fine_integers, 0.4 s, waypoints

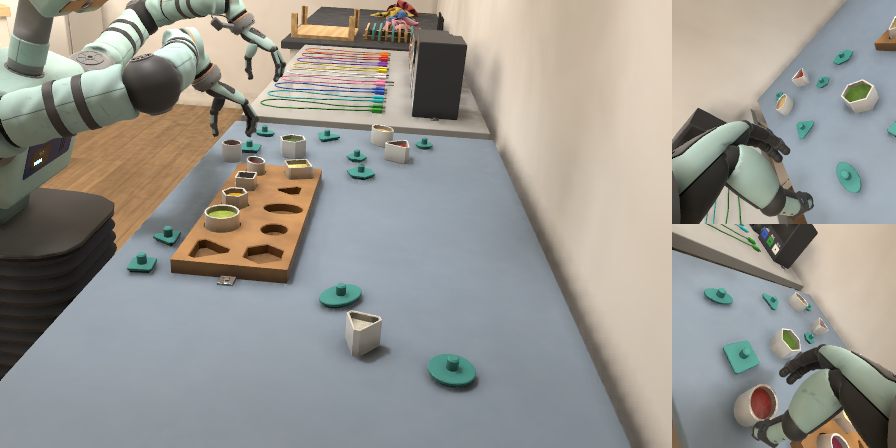R 476 154 66, -1 0 -100, 94 35 -1, 57, tips 13 4 104, 18 74 105, 4 74 105. L 504 378 141, 0 0 -100, -100 0 0, 49, tips 13 -9 104, 18 -70 105, 4 -70 105. Base. Camera 771 -1134 463, -4 91 -42, 100 7 5
47590,15377,6556,-17947,-25730,115,5699,1270,446,10419,1787,7387,10543,368,7424,10511,50379,37846,14058,22237,-22147,19,4891,1301,-861,10418,1824,-7010,10541,389,-7015,10481,0,0,0

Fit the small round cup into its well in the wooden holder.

47687,15398,3446,-17945,-25728,115,4625,1272,1074,10419,1786,6790,10543,370,6777,10512,50387,37839,14041,22238,-22145,13,4921,1304,-831,10419,1820,-7030,10541,393,-7032,10484,0,1,0
